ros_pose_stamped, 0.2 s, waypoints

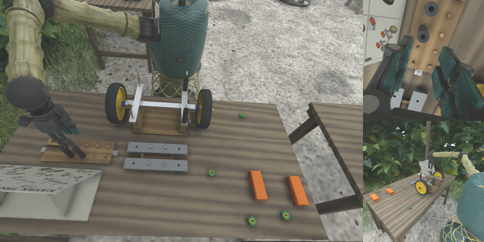R 792 -480 181, -1 0 -100, -99 11 0, 38. Base. Camera 1142 -130 768, -57 11 -82, 9 99 8
pose: {position: {x: 0.7922, y: -0.4797, z: 0.1809}, orientation: {x: 0.668, y: -0.744, z: 0.000, w: 0.003}}
gripper: {position: 0.0377}
base: {forward: 0.0000, left: 0.0000, turn_left: 0.000}

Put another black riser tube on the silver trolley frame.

pose: {position: {x: 0.7951, y: -0.4923, z: 0.1622}, orientation: {x: 0.668, y: -0.744, z: 0.004, w: 0.004}}
